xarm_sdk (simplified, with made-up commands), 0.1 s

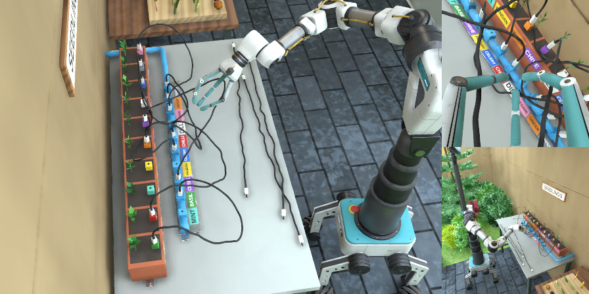R 747 -166 946, 67 42 -61, 61 -78 12, 27, tips 0 -20 200, 17 10 199, -18 11 200. Base. Camera 676 1103 2294, 0 -62 -78, -100 0 0
arm.set_servo_cartesian([747.3, -166.2, 946.2, 168.6, -51.6, 46.7])
arm.set_gripper_position(133)
arm.move_thumb(0.0, -19.8, 199.6)
arm.move_index(16.9, 10.2, 199.3)
arm.move_middle(-17.6, 11.0, 200.2)
base.move(0.0, 0.0, 0.0)

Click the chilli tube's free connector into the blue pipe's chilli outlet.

arm.set_servo_cartesian([713.3, -187.7, 985.6, 171.3, -44.3, 44.8])
arm.set_gripper_position(143)
arm.move_thumb(0.0, -19.8, 199.5)
arm.move_index(17.3, 10.3, 199.7)
arm.move_middle(-19.6, 11.4, 200.2)
base.move(-0.1, 0.2, 0.1)
